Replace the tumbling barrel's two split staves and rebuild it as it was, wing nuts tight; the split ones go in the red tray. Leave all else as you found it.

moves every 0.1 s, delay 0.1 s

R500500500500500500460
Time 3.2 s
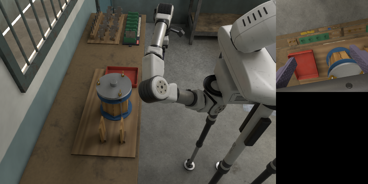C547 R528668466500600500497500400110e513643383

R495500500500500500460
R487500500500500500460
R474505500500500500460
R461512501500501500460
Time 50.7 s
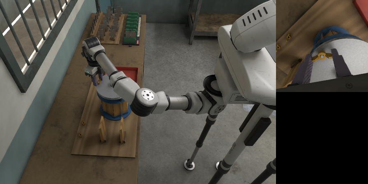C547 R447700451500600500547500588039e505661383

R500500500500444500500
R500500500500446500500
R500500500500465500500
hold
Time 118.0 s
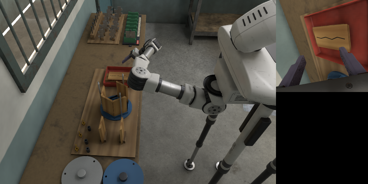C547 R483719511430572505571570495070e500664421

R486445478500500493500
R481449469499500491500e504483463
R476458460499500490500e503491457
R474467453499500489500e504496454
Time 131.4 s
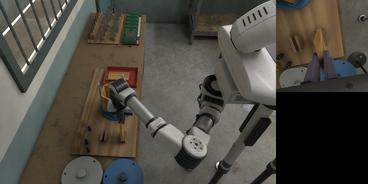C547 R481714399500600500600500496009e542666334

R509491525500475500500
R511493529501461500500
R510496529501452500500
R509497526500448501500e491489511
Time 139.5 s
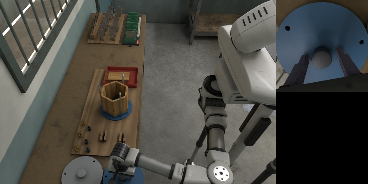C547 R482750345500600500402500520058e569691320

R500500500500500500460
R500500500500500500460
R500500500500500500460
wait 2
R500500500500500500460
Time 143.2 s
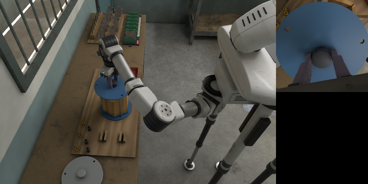C547 R469688440500600500561500579037e513656368

R497509525e490504517
R499505510e496503506
Re499500502
hold
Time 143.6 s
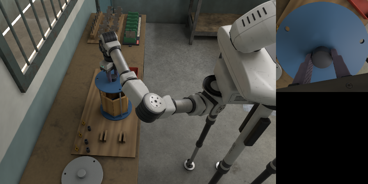C547 R468692449500600500564500577037e510657373

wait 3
R501494499
hold
hold
R501494500
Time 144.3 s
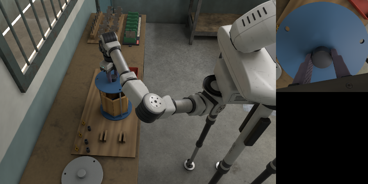C547 R468692449500600500564500577037e510657372

hold
R501495500
R501501500500502500500
R501506501
R501507501
R501504500500501500500
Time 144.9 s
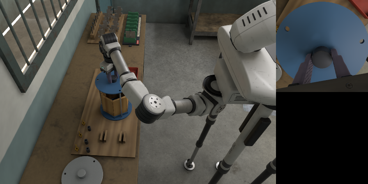C547 R468695449500600500565500576037e510659372

R501503500
R501503500
hold
hold
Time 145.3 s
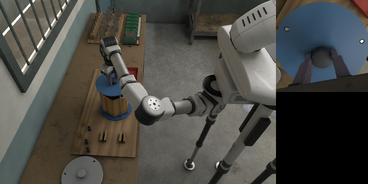C547 R468699449500600500566500575037e509660372

hold
R501495500
hold
hold
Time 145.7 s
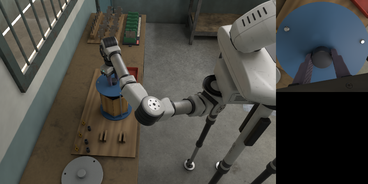C547 R468699449500600500566500575037e509660372

R501495500
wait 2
R501506500
R501517500
R501523501
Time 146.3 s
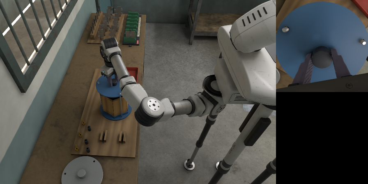C547 R468704449500600500566500575037e509662371

R500520501
R501515500
R501510500
R501504500
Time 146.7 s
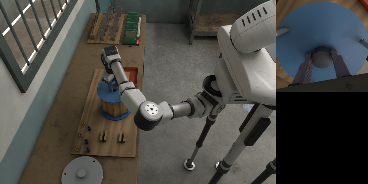C547 R468713450500600500566500575037e508667370

hold
hold
R501502500500500500521
hold
hold
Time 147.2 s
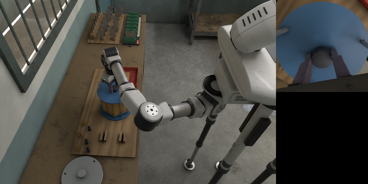C547 R468713450500600500566500575037e508667370

hold
hold
R500500500
hold
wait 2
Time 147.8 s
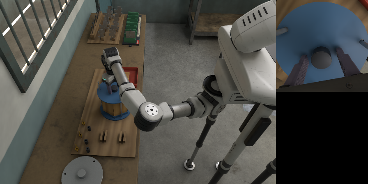C547 R468713450500600500566500575058e508667370

hold
R499500500
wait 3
R500487499
R499475498500500500476
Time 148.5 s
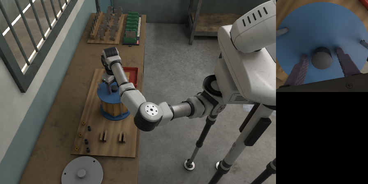C547 R468713450500600500566500575058e508666370

R496468491
R492471480500502500500
R484479464500505500500
R479489451500508500500
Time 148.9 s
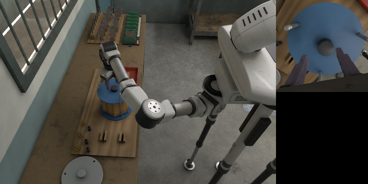C547 R466701444500600500567500574043e511662367

R476498445500511499500
R476505445500513499500e515501477
R476511446500515500500e515499479
R477514446500516501500
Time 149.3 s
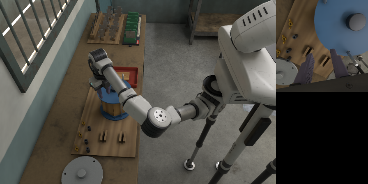C547 R456700422501600500579499562034e517662357

R477519447500518500500
R477524449500518500500
R478529451500517500500
R480533454500516501500
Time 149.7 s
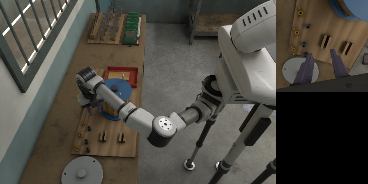C547 R446709400501600500592499540034e520669351

R482538458500515501500
R484544463499513500500
R487548471499510500500
R491548480500507500500
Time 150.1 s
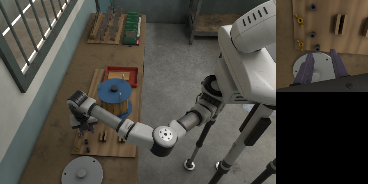C547 R439726383500600500598500521034e521679348

R495539489500504501500
R498528495
R500514499
R500504500500500500500
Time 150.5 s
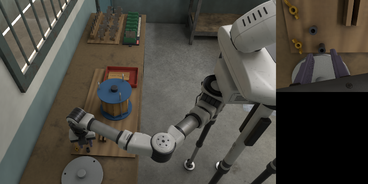C547 R437740379500600500599500516034e521685346

hold
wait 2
R500500500
R500505500
R500514500
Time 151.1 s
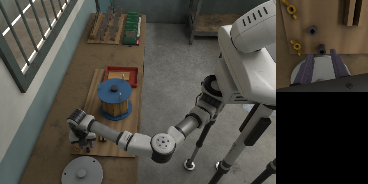C547 R437741379500600500599500516034e521686346

R500520500
R500521500
R499516500
hold
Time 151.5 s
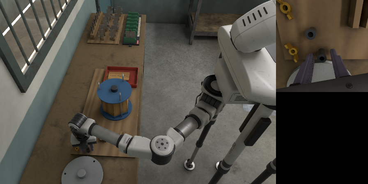C547 R436749379500600500599500516034e521689346

R500502500
hold
R501500500500500500466
R500500500
R500500500
hold
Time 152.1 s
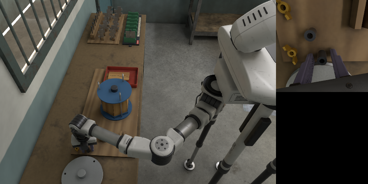C547 R436749379500600500599500516034e521690346

hold
hold
hold
hold
R500489500
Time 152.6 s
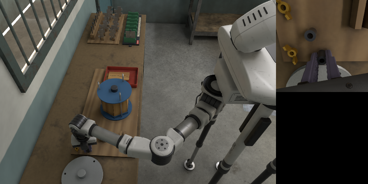C547 R437749379500600500599500516016e521690346

R500476500
R501460502
R502449505
R505443510
